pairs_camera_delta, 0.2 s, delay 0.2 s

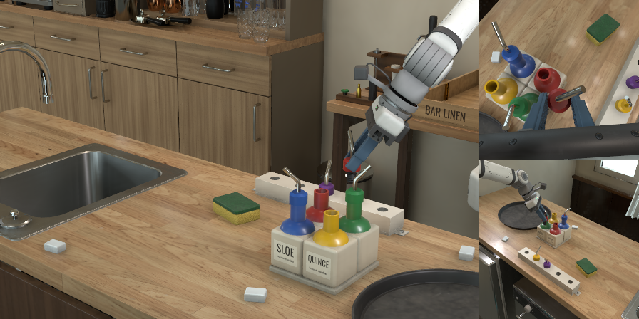R 211 1 1487, -54 77 34, 9 -36 93, 31. Base. Camera 693, -1 -94 -34

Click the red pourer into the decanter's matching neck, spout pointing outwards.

position x=-17 y=-5 z=-29 rotation rx=-0.2 ry=+2.6 rz=+0.9 grip=-31
